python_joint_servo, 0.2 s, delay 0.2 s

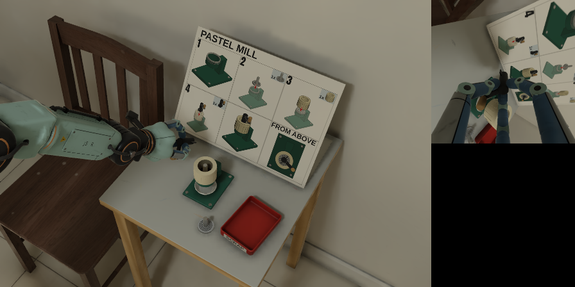R joints -7 18 112 -2 -8 44, 602 80 131, 72 11 -69, 59 -61 52, 14, tips 0 -15 145, 13 8 145, -14 7 145. Torso joints 155. Base. Camera 136 -567 1128, 42 46 -79, 74 -67 0
arm.servo_j([-0.120, 0.317, 1.953, -0.039, -0.139, 0.769])
arm.gripper.move(0.014)
arm.move_thumb(0.000, -0.015, 0.145)
arm.move_index(0.013, 0.008, 0.145)
arm.move_middle(-0.014, 0.007, 0.145)
torso.move(0.155)
base.move(0.000, 0.000, 0.000)

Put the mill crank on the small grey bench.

arm.servo_j([-0.145, 0.495, 2.024, -0.036, -0.502, 1.018])
arm.gripper.move(0.000)
arm.move_thumb(0.000, -0.009, 0.143)
arm.move_index(0.003, 0.002, 0.140)
arm.move_middle(-0.004, 0.002, 0.140)
